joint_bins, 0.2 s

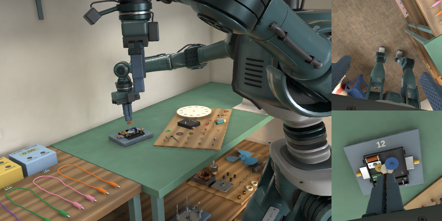R joints 57 58 -58 57 77 -86 47, 492 -521 89, -3 5 -100, -79 -61 0, 3. L joints 126 38 -98 105 -59 97 -114, 392 140 410, 0 0 -100, 0 -100 0, 110. Torso joints 448. Base. Camera 352 837 571, -1 -95 -32, -100 3 -5

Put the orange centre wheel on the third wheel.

127 127 128 127 128 129 128 13 128 128 128 128 128 128 128 255 128 128 128 128
